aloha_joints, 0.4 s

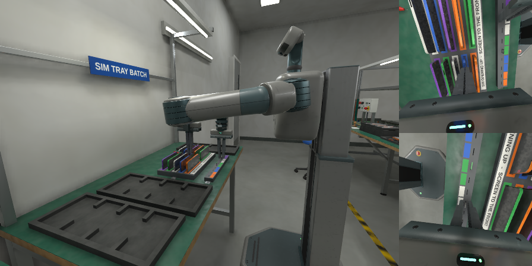R joints 84 21 -101 126 -102 83 16, 421 -33 841, 0 0 -100, 100 1 0, 14. L joints 83 30 -86 107 84 -92 -13, 568 109 903, 0 0 -100, -100 -1 0, 2. Torso joints 684. Base. Camera 152 997 1193, 37 -91 -19, -93 -37 -2
[1.450, 0.530, -1.503, 1.871, 1.470, -1.609, -0.230, 0.01, 1.467, 0.364, -1.759, 2.198, -1.787, 1.447, 0.280, 0.11, 0.684, 0.000, 0.000, 0.000]

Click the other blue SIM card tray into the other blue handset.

[1.445, 0.532, -1.505, 1.872, 1.464, -1.604, -0.231, 0.00, 1.467, 0.365, -1.759, 2.199, -1.788, 1.447, 0.281, 0.11, 0.684, 0.000, 0.000, 0.000]
